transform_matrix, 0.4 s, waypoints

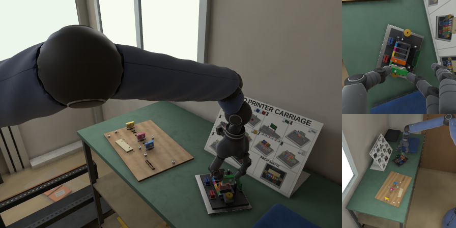R -160 -1051 129, 13 -8 -99, -8 -99 7, 67, tips 0 -30 176, 15 90 178, -15 29 180. Base. Camera -691 -567 736, 79 -39 -47, -45 -89 -1
matrix: 0.988 -0.083 0.127 -0.160 -0.073 -0.994 -0.083 -1.051 0.133 0.072 -0.988 0.129; gripper: 0.067; thumb: 0.000 -0.030 0.176; index: 0.015 0.090 0.178; middle: -0.015 0.029 0.180
base: 0.000 0.000 0.000

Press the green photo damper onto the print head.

matrix: 0.983 -0.086 0.162 -0.159 -0.072 -0.993 -0.089 -1.051 0.169 0.076 -0.983 0.125; gripper: 0.052; thumb: 0.000 -0.017 0.172; middle: -0.015 0.011 0.175
base: 0.000 0.000 -0.001
